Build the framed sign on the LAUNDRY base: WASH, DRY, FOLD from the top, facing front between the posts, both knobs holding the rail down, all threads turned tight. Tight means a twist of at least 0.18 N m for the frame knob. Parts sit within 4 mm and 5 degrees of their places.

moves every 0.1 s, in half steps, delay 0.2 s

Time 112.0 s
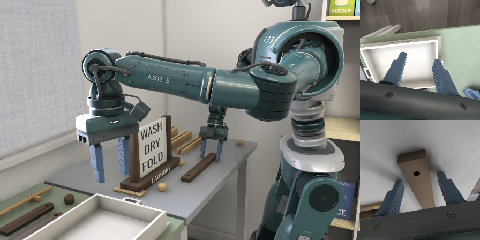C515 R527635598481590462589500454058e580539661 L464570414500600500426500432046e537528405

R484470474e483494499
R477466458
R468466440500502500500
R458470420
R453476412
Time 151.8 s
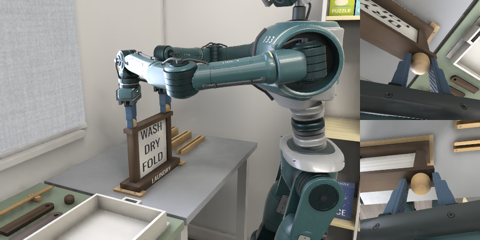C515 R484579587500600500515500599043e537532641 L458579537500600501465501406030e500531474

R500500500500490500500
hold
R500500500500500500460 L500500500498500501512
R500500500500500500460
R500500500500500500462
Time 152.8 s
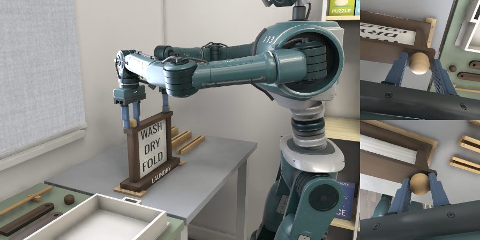C515 R484579587500600500505500600031e537532641 L458579537500600501455500411042e500531474

R500500500500614500500 L500500500500384500500e500502500
R500500500500614500500e500500500 L502500499500382500500
R500500500500614500500 L502500499500382500500
R500500500500616500500 L500500500500382500500
R500500500500616500500 L500500500500382500500
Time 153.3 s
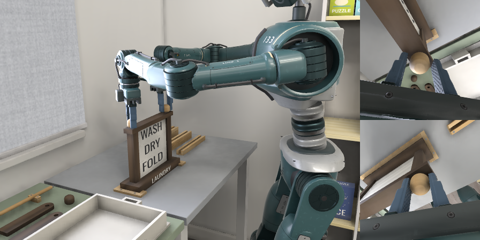C515 R484579587500600500587500550031e537533641 L458579537500600501553501415042e500533474

R500500500501616502500 L500500500500382500500
R499500498503616501500 L500500500500384500500
R499500498500616500500 L500500500499382498500e500502504
R500500500500616500500 L500500500500382500500
R500500500501616502500 L500500500500382500500
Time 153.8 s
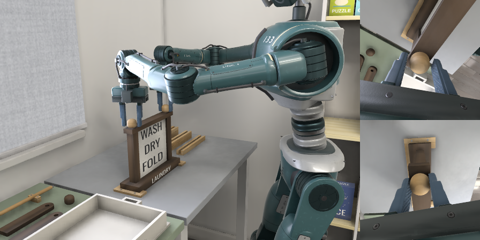C515 R484579587501600500586499450031e536535640 L458579537500600501600500505042e500535475

R500500500501614502500e500500500 L500502500500384500500
R500500500500614500500 L500500500500384500500
R500500500500616500500 L500500500500382500500
R500500500501616502500 L501500502500382500500
R500500500501616502500 L501500502500382500500e501508506
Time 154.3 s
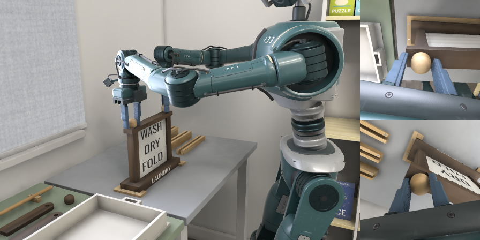C515 R484579587501600500499500400031e536536640 L458579537500600501544499590042e501538476

R500500500500616500500 L500500500500382500500
R500500500500616500500 L500500500500382500500
R500498500501616502500 L500500500500384500500
R500498500501614502500 L500500500500384500500e501508506
R500498500500614500500 L500500500500382500500
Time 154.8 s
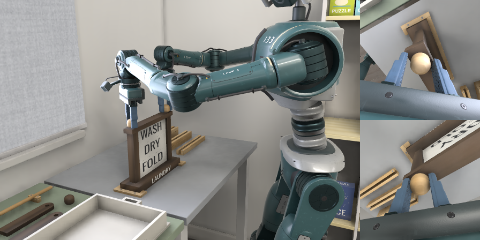C515 R484579587500600500413500451031e537538639 L458579537500600501442499581042e502542478

R498498501500616500500 L500500500500382500500
R500500500500588500500 L500500500500412500500
R500498500500542500500 L500500500500458500500
hold
hold
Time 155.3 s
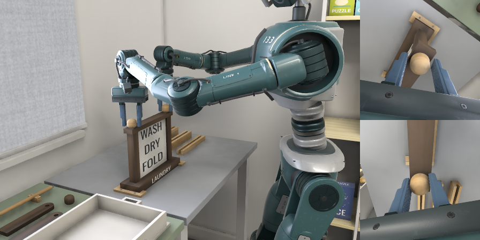C515 R484580587501600500404501529031e537541639 L458579537500600501401500513042e503544479

hold
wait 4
R500496500501500502511 L500500500500500500460
L500500500500500500460
L500500500500500500463
R500502500
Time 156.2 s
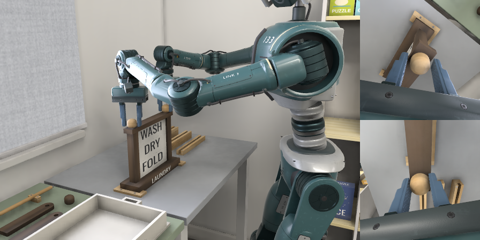C515 R484579587500600500404500529039e537540639 L458579537500600501401500513033e503544479

R500502500499490498500 L500500500500510500500
R502502499499448498500 L500500500500552500500
R502500499500406500500 L500500500500594500500
R500500500500386500500 L500500500500614500500e494480490
R500500500500384500500 L500500500500616500500
